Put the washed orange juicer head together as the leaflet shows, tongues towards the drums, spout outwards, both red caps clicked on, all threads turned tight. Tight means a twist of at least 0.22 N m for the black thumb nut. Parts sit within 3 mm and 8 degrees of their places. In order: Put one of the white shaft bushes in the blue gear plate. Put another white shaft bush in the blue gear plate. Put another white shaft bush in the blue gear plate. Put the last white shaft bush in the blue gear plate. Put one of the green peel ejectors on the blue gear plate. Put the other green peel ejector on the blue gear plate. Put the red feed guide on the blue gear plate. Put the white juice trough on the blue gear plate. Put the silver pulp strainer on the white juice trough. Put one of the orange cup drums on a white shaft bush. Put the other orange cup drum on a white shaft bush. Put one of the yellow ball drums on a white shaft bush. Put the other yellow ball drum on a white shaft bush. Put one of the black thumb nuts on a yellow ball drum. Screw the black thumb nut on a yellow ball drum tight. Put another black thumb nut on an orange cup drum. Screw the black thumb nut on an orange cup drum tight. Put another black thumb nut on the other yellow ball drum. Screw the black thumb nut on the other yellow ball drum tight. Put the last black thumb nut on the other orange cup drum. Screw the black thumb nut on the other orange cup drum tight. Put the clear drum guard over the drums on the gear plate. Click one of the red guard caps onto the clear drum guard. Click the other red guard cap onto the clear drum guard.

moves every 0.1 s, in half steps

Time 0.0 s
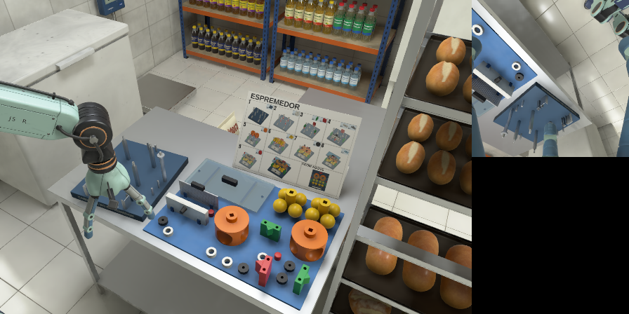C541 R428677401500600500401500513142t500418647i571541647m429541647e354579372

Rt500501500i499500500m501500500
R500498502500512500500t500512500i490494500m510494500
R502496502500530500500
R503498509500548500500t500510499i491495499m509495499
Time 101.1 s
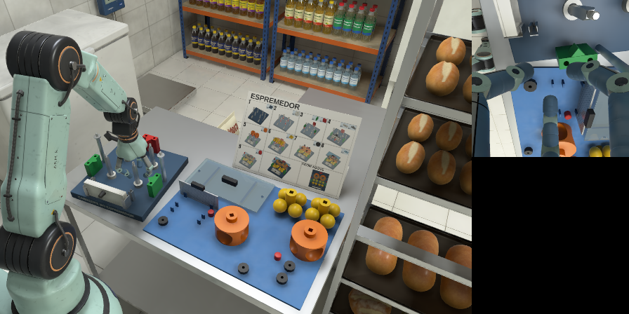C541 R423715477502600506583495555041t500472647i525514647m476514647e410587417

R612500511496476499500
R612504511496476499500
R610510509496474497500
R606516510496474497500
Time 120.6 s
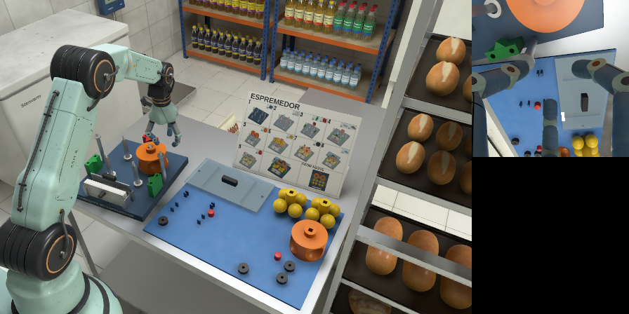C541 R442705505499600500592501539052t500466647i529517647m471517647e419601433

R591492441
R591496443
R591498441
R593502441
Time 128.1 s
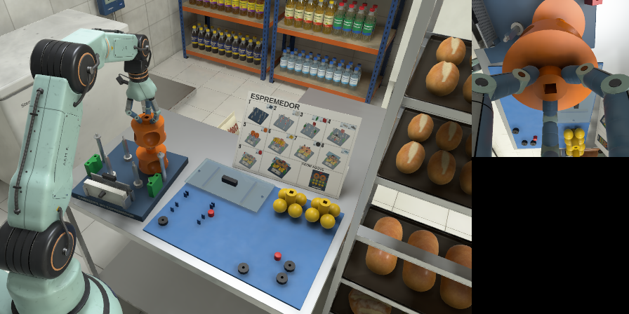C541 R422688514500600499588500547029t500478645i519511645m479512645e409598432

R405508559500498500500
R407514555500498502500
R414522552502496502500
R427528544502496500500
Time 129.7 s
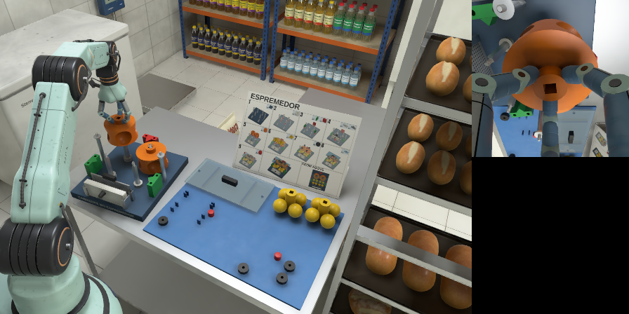C541 R394702530499600500586501551029t500478645i519511645m479512645e398613447

R500516500
R500516498i475483483m527486484
R500522498
R500530500
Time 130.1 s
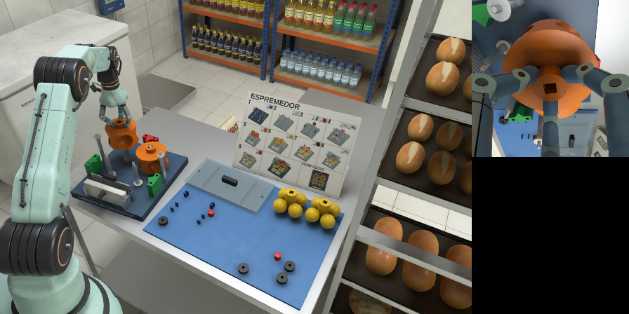C541 R394706530499600500586501551029t500478645i519510645m479512645e398615448

R500542500
R500554500
R500558500
R500554500t500519490i476485484m525486485
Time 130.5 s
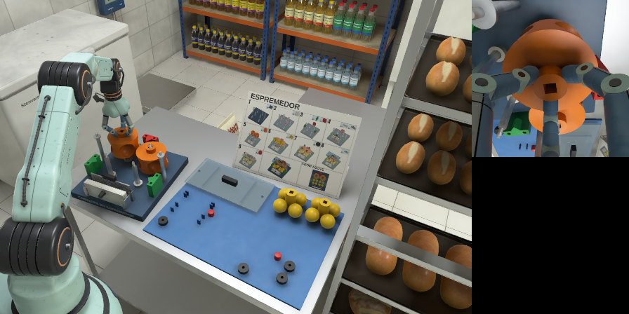C541 R394718530499600499586501551029t500478645i519510645m479512645e398619451

R500546500t500517492i478487487m522488488
R500534500t500515493i480488489m520489489
R500516500t500514494i482488490m519489490
R500502500i483489490m518490491
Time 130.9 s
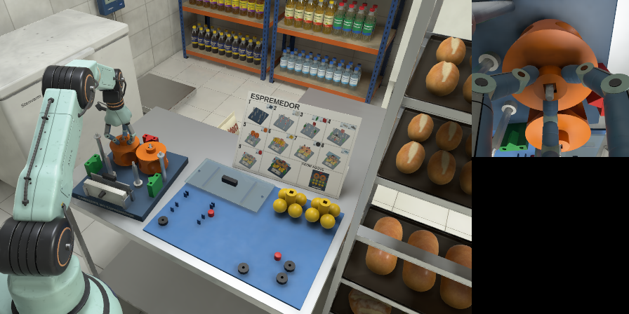C541 R394725530499600500586501551030t500478646i519510645m479512645e398623453

Rt500513494m517491491
Ri484490492m516491492
R500500500t500509496i488492494m512493494
Rt500503499i496497498m504498498
Rt500499500i501501500m499501500
Rt500497500i502502500m498502500
Rt500496500i503502500m497502500
hold
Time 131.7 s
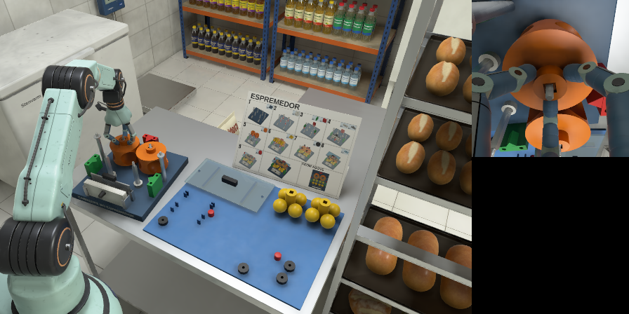C541 R394725530499600500586501551036t500474646i522512646m476514645e398623453

Rt500498500i503502500
Rt500498500i503502500m499500500
R500496500i503502501m499500501
R500476500t500498501
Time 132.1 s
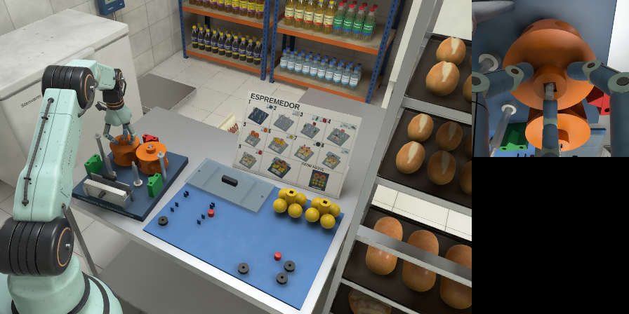C541 R394724530499600500586501551043t500471646i526514646m474515646e398623453

R505452497t500495501i504503501m496502501
R522442488
R545442477t500497500i503502500m497502500
R567450465
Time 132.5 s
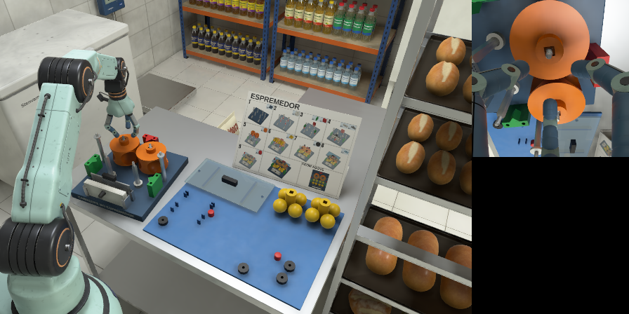C541 R401712527499600500586501551051t500466647i529517647m471516646e401615448

R582462457
R589474454
R591482453
R594488451
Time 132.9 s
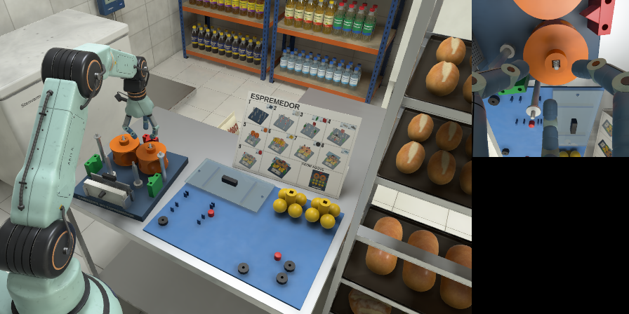C541 R421707516499600500586501551052t500466647i529517647m471517646e409606440

R594494451
R593498453498502498500
R593500453
R594502451
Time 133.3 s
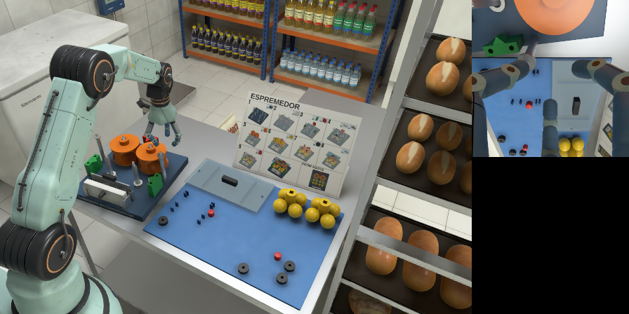C541 R441706506499600500586501551052t500466647i529517647m471517646e418602434

R594504451
R594506451
R596508452
R591510453
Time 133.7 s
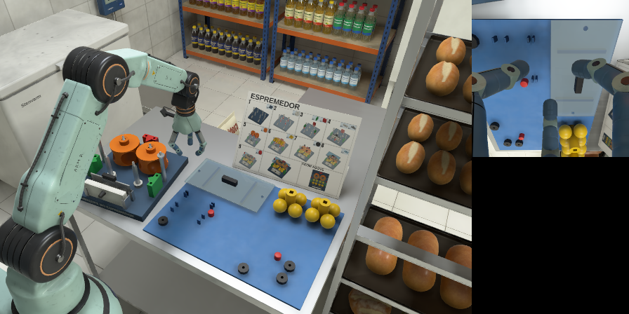C541 R462708495499600500586501551052t500466647i529517647m471517646e426601429

R594512451
R594514451
R593514453
R593516453
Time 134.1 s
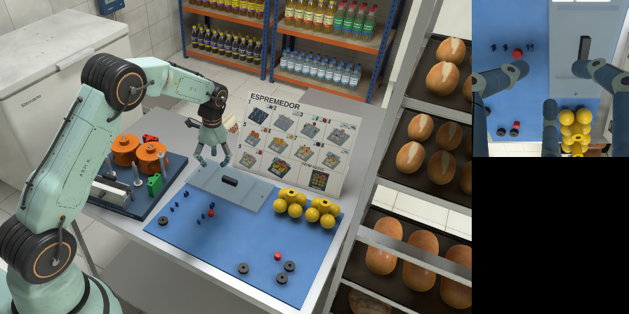C541 R483711484499600500586501551052t500466647i529517647m471517646e436603426

R592518451
R591520453
R593522453
R591524453
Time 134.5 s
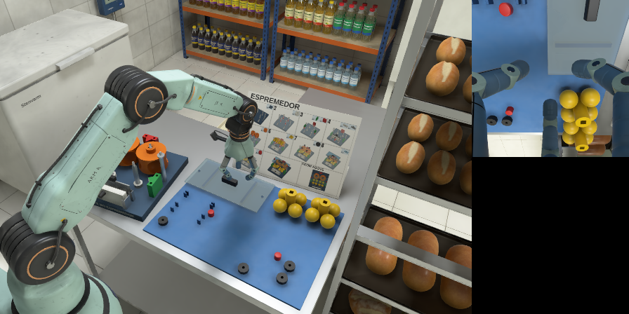C541 R503715474499600500586501551052t500466647i529517647m471517646e447609423

R587528454
R582532457
R571532464
R549530476500502498500
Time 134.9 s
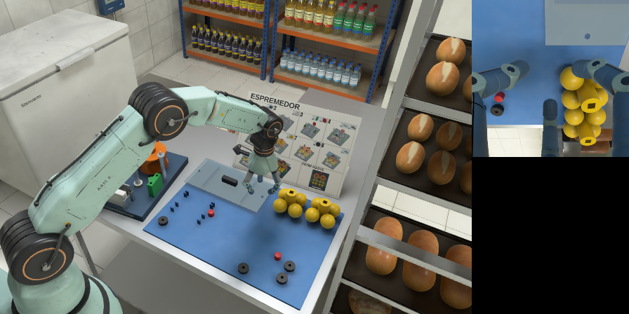C541 R520722465499600500586501550052t500466647i529517647m471517646e457618421

R529528485
R511518494
hold
R500500500
hold
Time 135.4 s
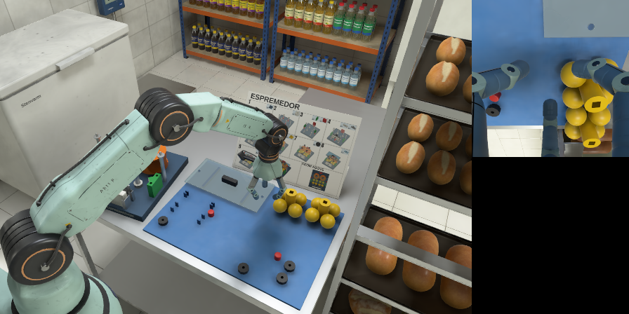C541 R523725464500600500587500550052t500466647i529517647m471517646e460621421

hold
B506495500
B516487500
R506504501 B525479500
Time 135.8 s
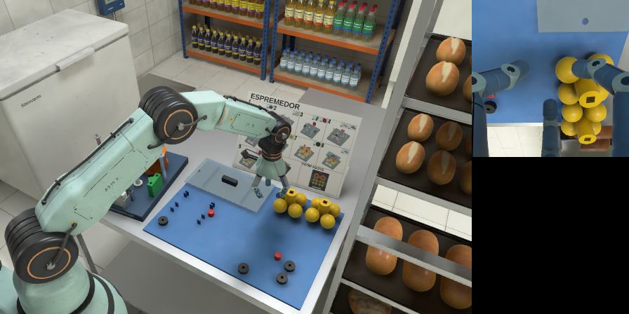C541 R527725466500600500587500550052t500466647i529517647m471517646e463621422

B531474500
B532473500
B527477500
B519484500
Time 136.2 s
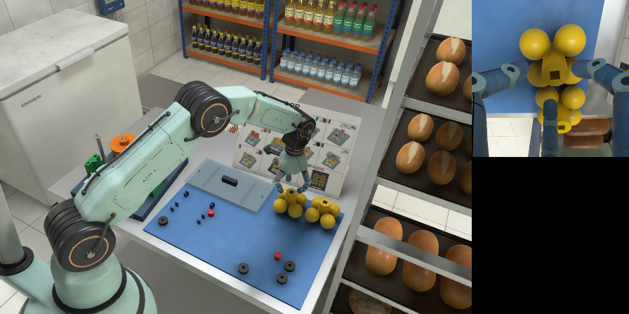C541 R544726472500600500587501550052t500466647i529517647m471517646e480621428

B508493500
hold
hold
hold
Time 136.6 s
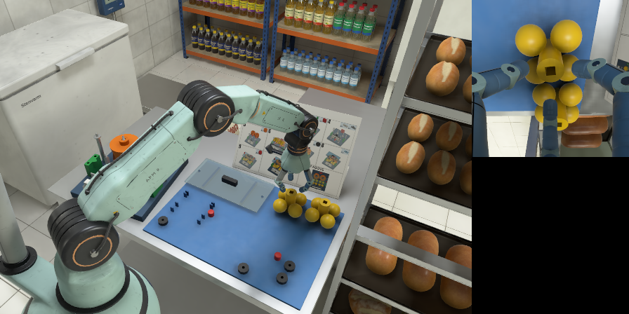C541 R545725472500600500587500550052t500466647i529517647m471517646e482621429

hold
hold
hold
R500524498
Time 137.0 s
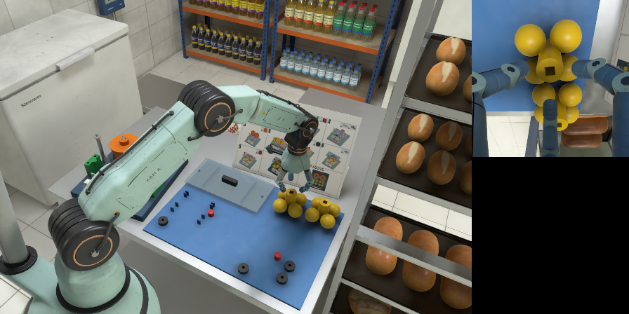C541 R545726472500600500587500550052t500466647i529517647m471517646e482621429

R500546498t500503500i497498500m503498500
R502550500t500507498i492495498m507496498
R500540500t500503500i497499500m502499500
R500522500t500507498i491495497m508495498
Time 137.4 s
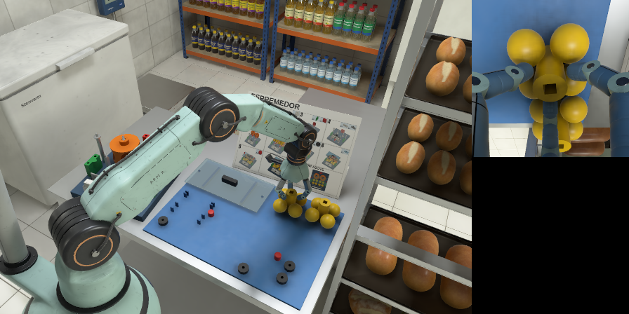C541 R545736472500600500587500550042t500471646i525514646m475514646e484626430

Rt500498501i502501501m499501501
hold
Rt500502501i499499501m502499501
Rm503498500
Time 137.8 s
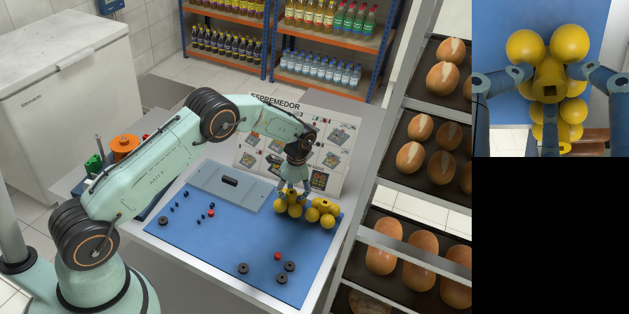C541 R545736472500600500587500550039t500473647i524513646m477514646e485626430

Rt500505500i496498500m504498500
Rt500504500i496498500m503498500
Rt500508497i490495496m510494496
Rt500514494i483490491m518490491
Rt500515492i481489489m519489489
R500500500t500514494i483490491m518490491
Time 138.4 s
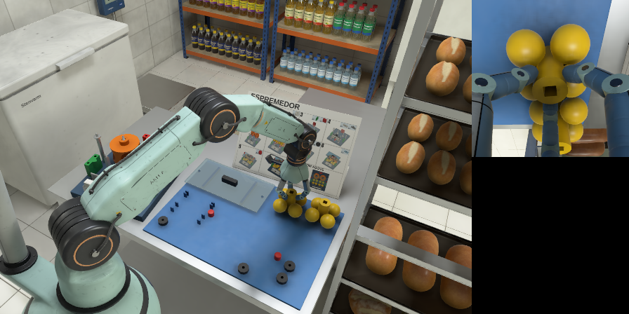C541 R545736472500600500587500550030t500477646i520511646m480512646e485626430

Rt500513494
Rt500514494i481489490m519489490
Rt500515493
R498496500i481489489m520489489
R494476501
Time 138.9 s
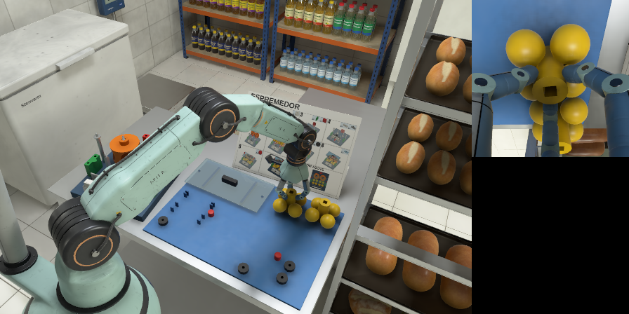C541 R545735472500600500587500550030t500477646i520511646m480512646e484626430

R483454503
R458440507
R433438511500498500500t500516492i479488488m521488488
R416438514t500519491i476487486m524486486
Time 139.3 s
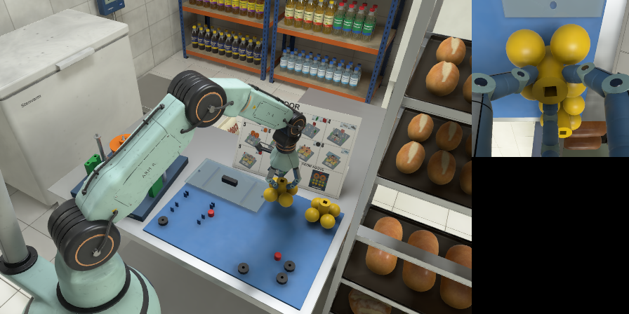C541 R534722473500600500586500551030t500477645i520511645m480512645e477615429

R408446517t500521489i474485483m527485483
R404452518i473485482m528484482
R400456517t500521489
R398458517i473485483
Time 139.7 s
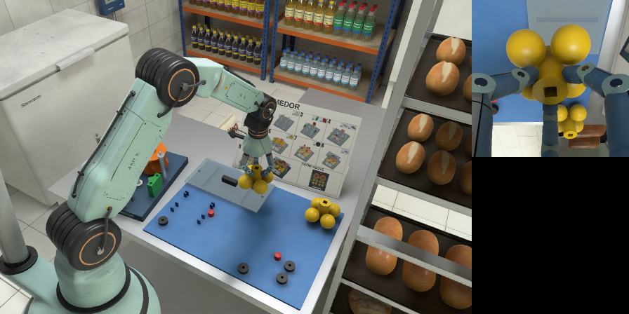C541 R512712477501600500586499551029t500478645i519511645m480511645e463601427

R400462517
R400464517
R398466517
R398468517
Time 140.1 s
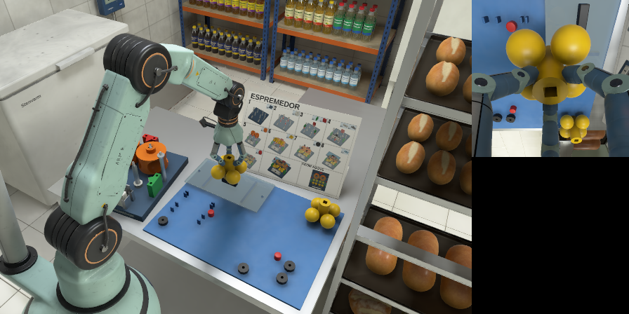C541 R490705481501600500586499551029t500478645i519511645m480511645e450592424

R395468519
R397470519
R395472519
R395474519500498502500
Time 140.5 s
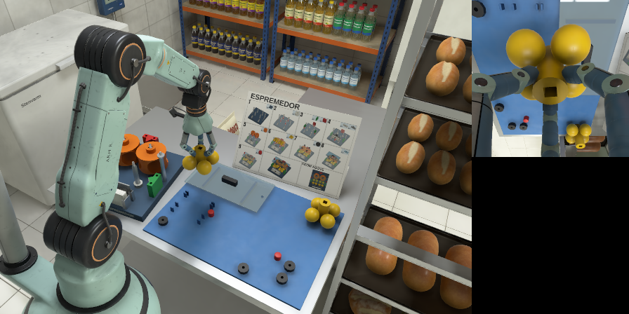C541 R467698485501600500586499551029t500478645i519511645m480511645e439586420

R395478519
R395480519
R395480519
R395484519
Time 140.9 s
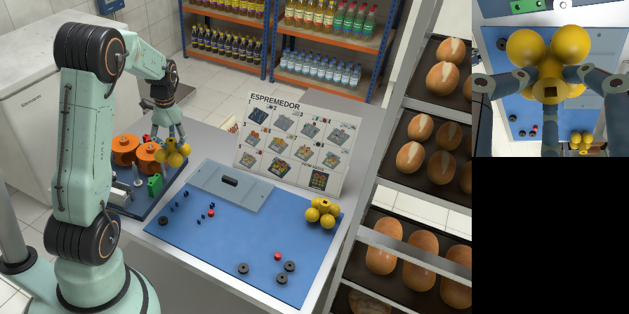C541 R444694489501600500586499551029t500478645i519511645m480511645e431583418

R393486520
R391492520
R397498519
R406508516
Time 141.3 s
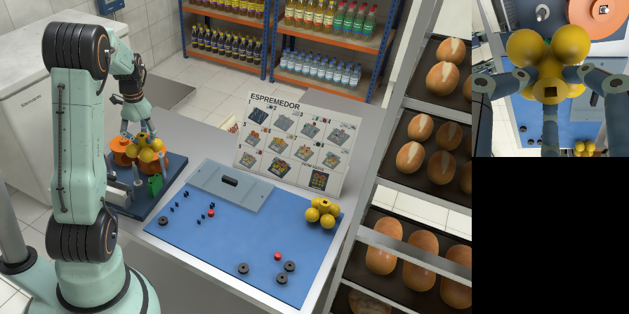C541 R421693493501600500586499551029t500478645i519511645m480511645e424583419

R418520514
R447530511500498502500
R475532506
R492520501t500521490m529485482
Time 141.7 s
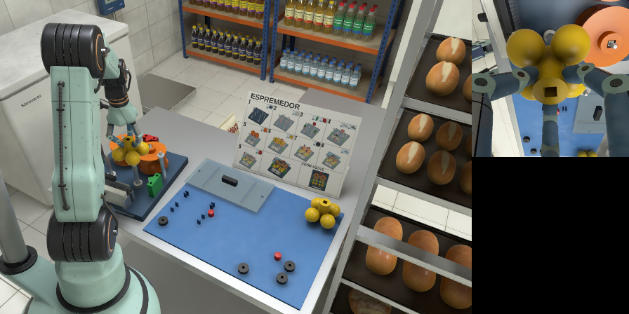C541 R411699494501600499585500552029t500478645i519511645m480511645e420585424

hold
hold
hold
R502504500
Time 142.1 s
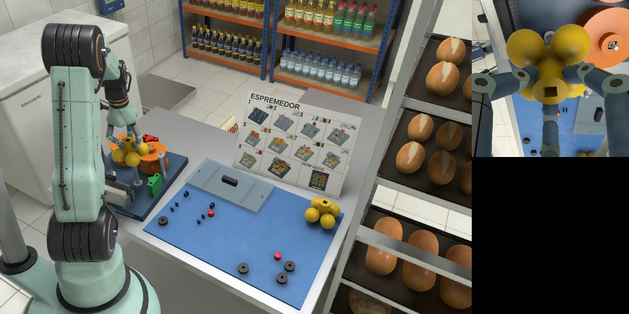C541 R411699494500600500585500552029t500478645i519511645m480512645e420585425

R502510500500498498500
R500514500
R500516500
R500518500
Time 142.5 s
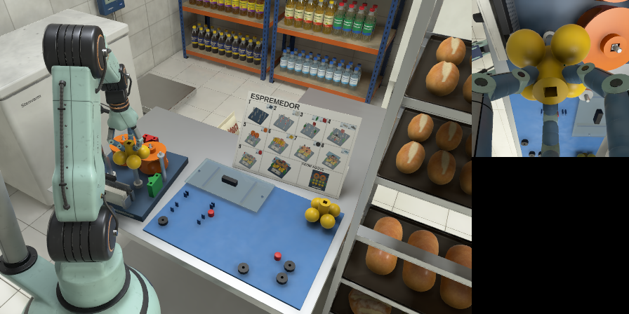C541 R411703494501600500585499553029t500478645i519511645m480512645e420586426

R500518500
R500516500
R500516500
R500522500
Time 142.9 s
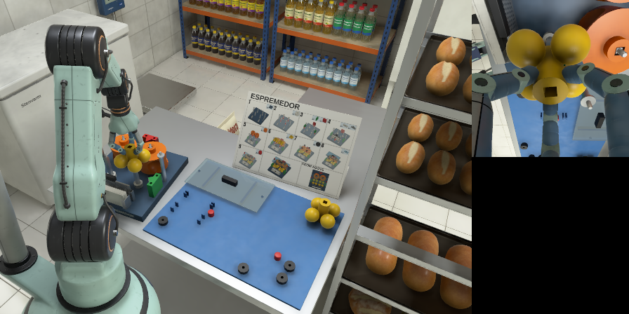C541 R411707494501600500585499553029t500478645i519511645m480512645e420588429

R500530500
R500542500
R500554500
R500558500
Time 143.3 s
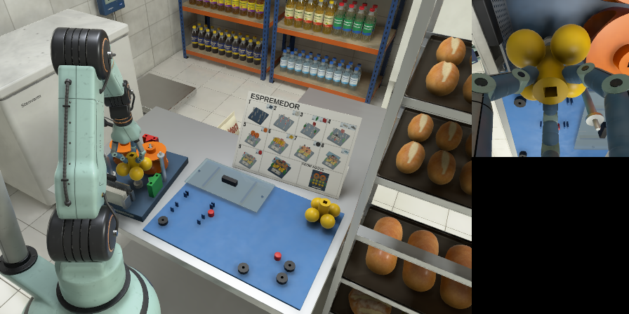C541 R411717494501600499585500553029t500478645i519511645m480512645e420591434

R500558500t500519491i475486485m527486483
R500548500t500516492i478487487m525488485
R500534500t500515494i480488489m523489488
R500516500t500514494i481489490m521490488
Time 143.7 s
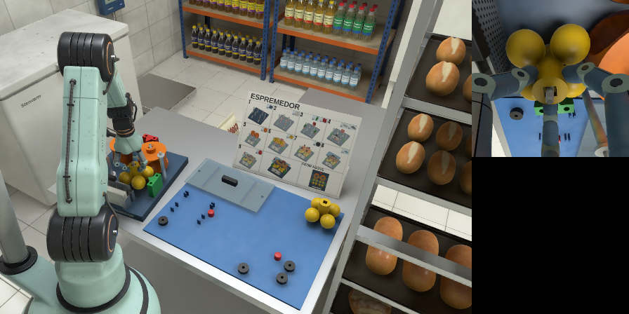C541 R411727494501600499585499553030t500477646i520511645m480512645e419596440

Rt500514494i481490490m521490489
Rt500513495i482491491m520490490
Rm519491490
Rt500509496i487493494m515493493
Rt500503499i495498498m505498498
Rt500499500i501500500m499500500
R500502500t500497500i502501500m497501500
Rt500496500i503502500m497502500
hold
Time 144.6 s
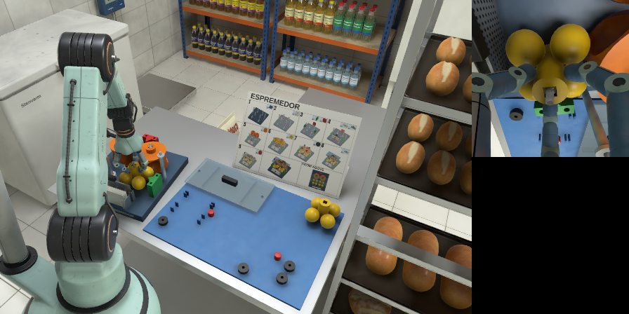C541 R411727494501600500585499553036t500474646i522512646m477513646e419597440

Ri502501500
Rt500498500i502501500m498501500
R500494500i502502501m498501501
R502472500t500498501
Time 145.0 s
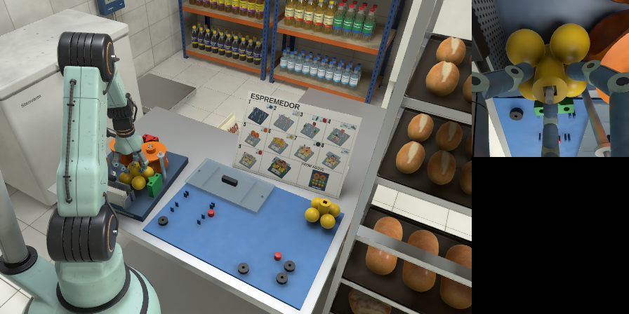C541 R411726494501600500585499553042t500471646i525514646m475515646e419596440

R506448499t500495501i505503501m496502501
R525430494i504502500m496502500
R549422488t500497500
R572434484
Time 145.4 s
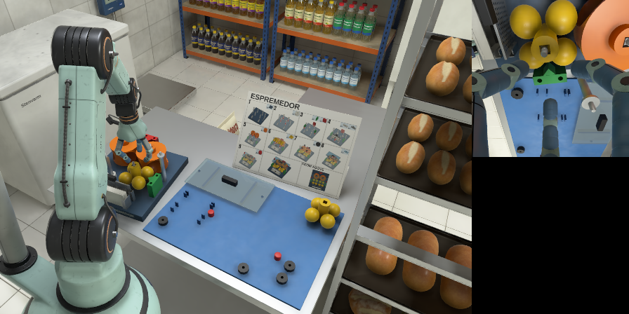C541 R419710493501600500585499553051t500466647i529517647m471517646e422589431

R591448481
R601464479498502500500
R605474480
R609484478
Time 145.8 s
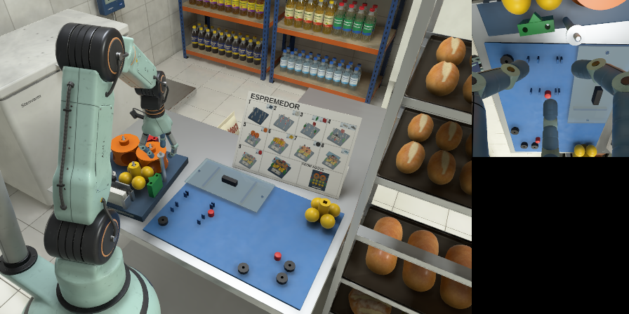C541 R441703488500600500585500552052t500466647i529517646m471517646e429585422

R607490478
R610494476
R607498478
R610502476
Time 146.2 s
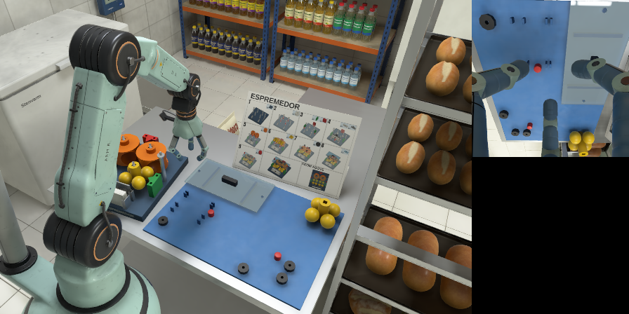C541 R465702483500600500585500552052t500466647i529517646m471517646e437585420

R607506478
R607508478
R609510478500502498500
R609510478
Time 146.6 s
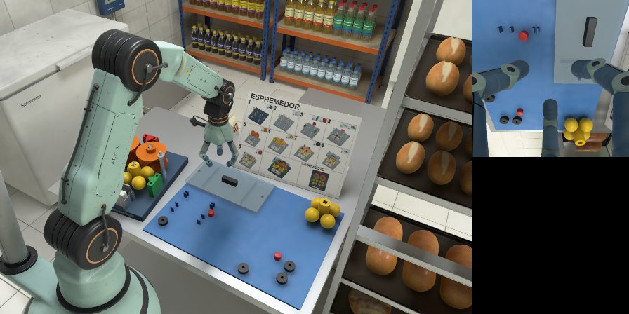C541 R489704478500600500586500551052t500466647i529517646m471517646e446589421

R612512477
R609514478
R607518478
R607520478
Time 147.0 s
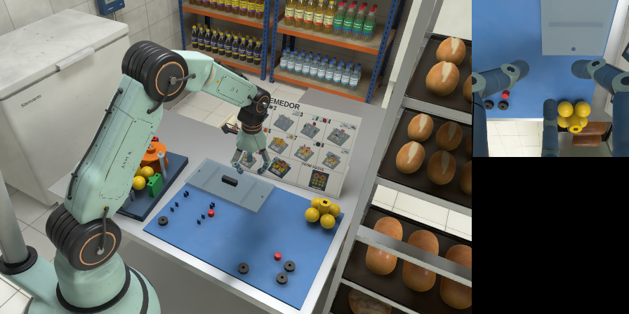C541 R513707473500600500586500551052t500466647i529517646m471517646e458595423

R607520478
R607520478
R605522478
R603526479500502500500
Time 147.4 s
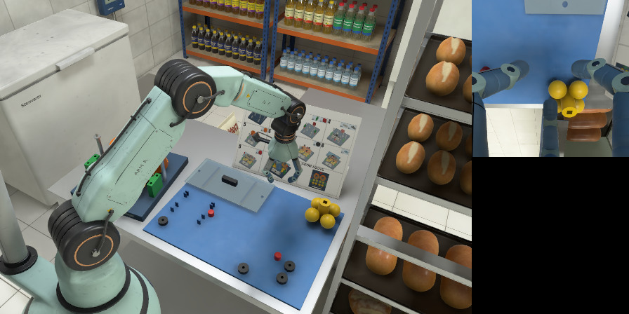C541 R537712468500600500586501551052t500466647i529517646m471517646e472606424

R605528478
R605530478
R603534479
R592536481
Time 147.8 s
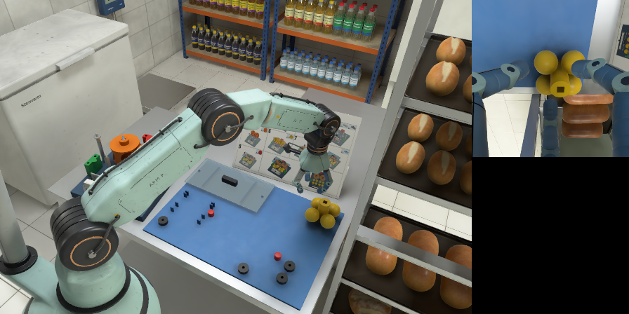C541 R559719463499600500586501551052t500466647i529517646m471517646e487623424

R582536484
R561536488
R536532494
R517518497
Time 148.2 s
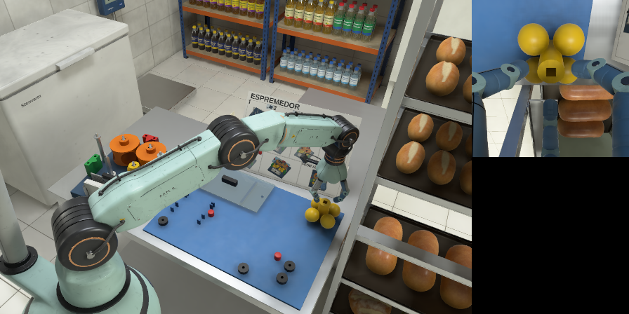C541 R571726461499600500586501551052t500466647i529517646m471517646e496640423

hold
hold
hold
hold
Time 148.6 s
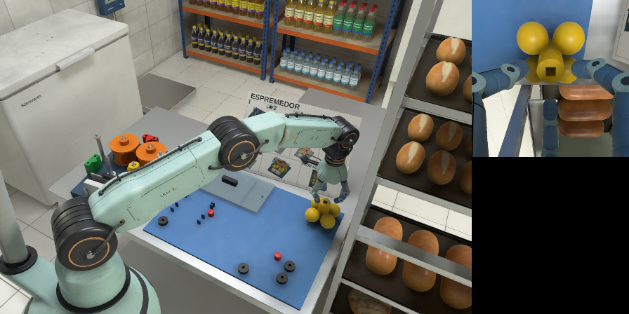C541 R571726461500600500586500551052t500466647i529517646m471517646e496641422

R502524500
R502546500t500501500
R502548502t500507498i492495498m508495498
R500538502t500503500i497499500m503498500
